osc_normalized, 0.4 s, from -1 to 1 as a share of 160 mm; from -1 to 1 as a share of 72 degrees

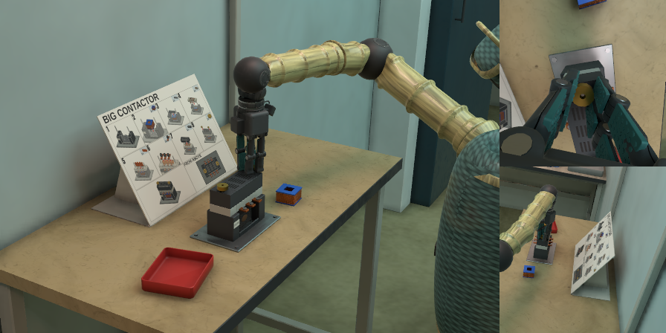R 675 35 150, 0 -1 -100, -85 52 0, 21. Camera -101 1670 937, 39 -83 -40, -90 -44 1

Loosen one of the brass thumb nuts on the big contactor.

[0.000, 0.000, 0.000, 0.001, 0.000, 0.004, 0.33]
